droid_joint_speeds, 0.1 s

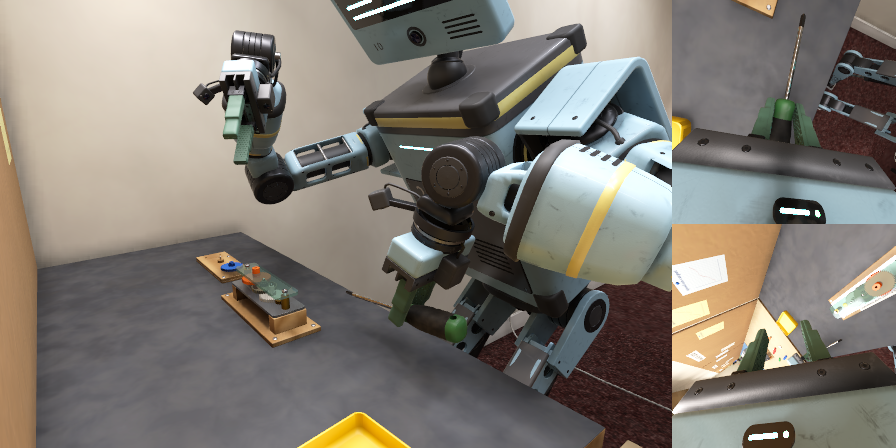R joints 102 11 -35 105 -113 99 101, 527 14 284, 34 63 -70, -33 -61 -72, 46. L joints 77 67 -44 140 -92 84 -7, 362 218 67, 9 -36 -93, -96 -29 2, 26. Torso joints 359. Base. Camera 658 642 322, -41 -88 -25, -91 42 -2

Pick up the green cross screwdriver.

[0.00, 0.00, 0.00, 0.00, 0.00, 0.00, 0.00, 0.58, 0.42, -0.38, 0.03, -0.25, 0.26, 0.44, 0.81, 1.00, 0.000, 0.000, 0.000, 0.00]
